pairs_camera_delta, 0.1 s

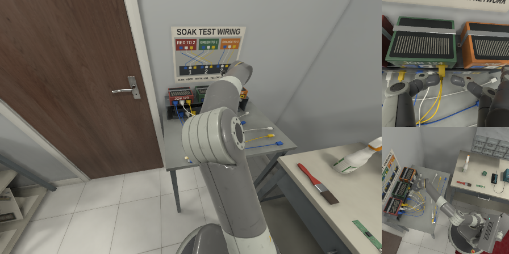R 181 -180 799, -7 14 99, 99 -13 8, 22, tips 0 -24 158, 30 123 158, 0 21 160, -30 125 157. Base. Head 17 41. Camera 558, 1 -74 -67

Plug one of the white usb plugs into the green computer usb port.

position x=+25 y=+6 z=-17 rotation rx=+0.3 ry=+0.7 rz=+0.0 grip=+1 thumb thumb_x=+0 thumb_y=+0 thumb_z=-1 index index_x=+0 index_y=+0 index_z=+0 middle middle_x=+0 middle_y=+0 middle_z=+0 ring ring_x=+0 ring_y=+0 ring_z=+0 | base forward=+0 left=+0 turn_left=+0.0
